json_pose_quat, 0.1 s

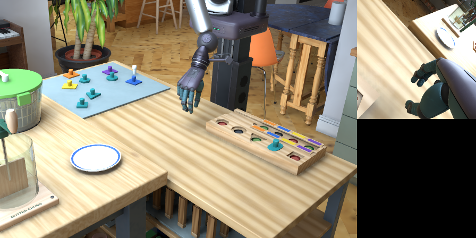R 557 337 95, 1 1 -100, 97 25 1, 36, tips 15 22 124, 24 72 126, 7 72 125, -10 40 66, -21 39 60. Base. Camera 1579 1261 751, -64 -62 -46, -71 70 4
{"arm": {"position": [0.557, 0.337, 0.095], "rotation": [0.001, 0.614, 0.789, 0.007], "gripper": 0.036, "thumb": [0.015, 0.022, 0.124], "index": [0.024, 0.072, 0.126], "middle": [0.007, 0.072, 0.125], "ring": [-0.010, 0.040, 0.066], "little": [-0.021, 0.039, 0.060]}, "base": [0.000, 0.000, 0.000]}

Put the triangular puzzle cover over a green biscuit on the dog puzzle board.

{"arm": {"position": [0.574, 0.267, 0.096], "rotation": [0.001, 0.664, 0.748, 0.002], "thumb": [0.015, 0.021, 0.124], "index": [0.024, 0.073, 0.125]}}
